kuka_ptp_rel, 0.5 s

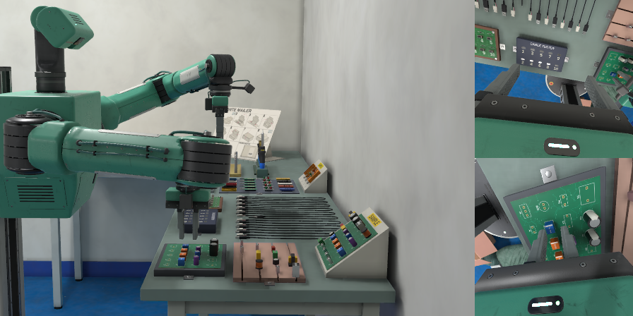R joints 88 21 -98 122 84 -84 18, 401 -11 64, 0 -1 -100, 99 -11 0, 24. L joints 112 59 -90 116 -71 102 -121, 481 282 292, 0 0 -100, 0 -100 0, 110. Torso joints 570. Camera 487 -1586 503, 3 99 -15, 100 -2 1

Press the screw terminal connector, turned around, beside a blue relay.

R: PTP_REL {A1 0.21, A2 2.11, A3 1.85, A4 -7.91, A5 1.48, A6 -1.03, A7 34.65}
R: GRIP(20.0)
L: PTP_REL {A1 -0.01, A2 0.06, A3 0.00, A4 0.07, A5 -0.01, A6 -0.02, A7 0.00}
